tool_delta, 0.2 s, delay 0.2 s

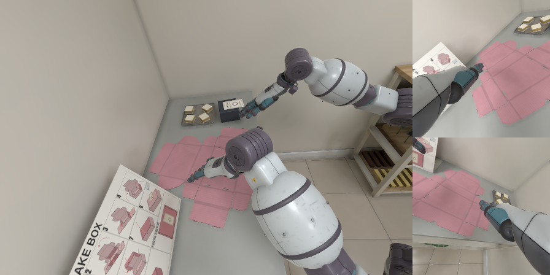R 182 578 659, 16 98 -7, -89 18 42, 35, tips 72 128 92, 37 177 120, 6 190 126. L -28 583 354, 14 99 -3, 92 -14 -36, 34, tips 73 -128 92, 37 -174 124, 6 -190 126. Base. Camera 1549, -12 69 71, 99 17 0

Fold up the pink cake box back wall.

R500500500500500500499t500500500m500500500 L485510542497498496499t500500500i500497495m500500500 B500500500
